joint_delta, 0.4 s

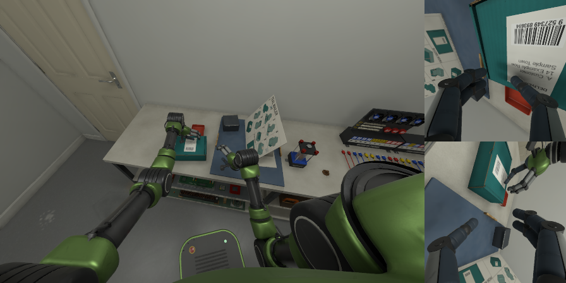R joints 0 -9 127 7 -99 -20, 526 -160 165, 80 33 -50, 46 20 87, 60, tips 0 -39 145, 12 38 146, -12 38 147. L joints -15 42 53 -3 -80 -91, 718 -35 114, 3 -64 -77, 39 72 -58, 42, tips 0 36 148, 12 -23 147, -12 -23 147. Torso joints 644. Base. Head -12 52. Camera 107 -16 843, 60 -13 -79, -21 -98 0

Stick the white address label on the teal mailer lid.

R501503496501500499501t500500500i500500500m500500500 L500506455500538504495t500495499i500500500m500499500 B500500500 E501500
